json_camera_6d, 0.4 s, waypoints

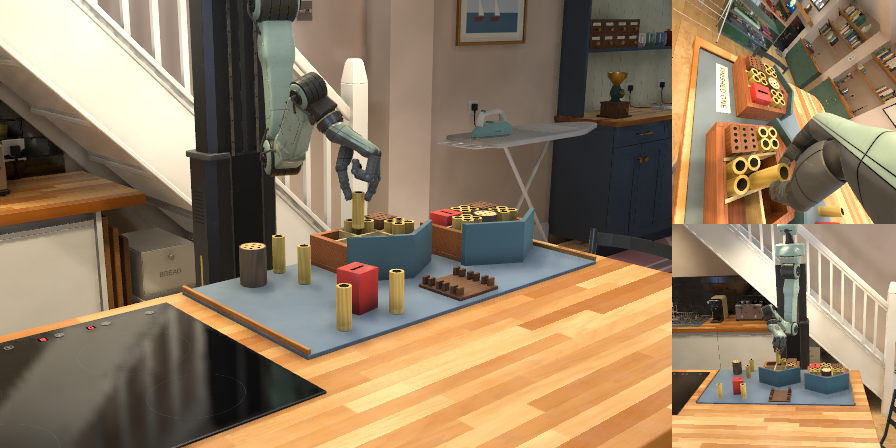R 53 -71 1836, -4 100 5, 99 4 -10, 12, tips 19 34 149, 21 77 150, 9 53 80, -13 50 71. Base. Camera 1494, 0 -97 -25
{"arm": {"position": [0.053, -0.071, 1.836], "rotation": [0.097, -0.044, 0.994, 0.995, 0.041, -0.096], "gripper": 0.012, "thumb": [0.019, 0.034, 0.149], "index": [0.021, 0.077, 0.150], "middle": [0.009, 0.053, 0.080], "ring": [-0.013, 0.050, 0.071]}, "base": [0.000, 0.000, 0.000]}

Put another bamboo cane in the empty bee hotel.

{"arm": {"position": [0.053, -0.048, 1.844], "rotation": [0.098, -0.043, 0.994, 0.995, 0.040, -0.096], "gripper": 0.000, "thumb": [0.020, 0.040, 0.148], "index": [0.022, 0.071, 0.150], "middle": [0.008, 0.053, 0.080], "ring": [-0.013, 0.050, 0.071]}, "base": [0.000, 0.000, 0.000]}
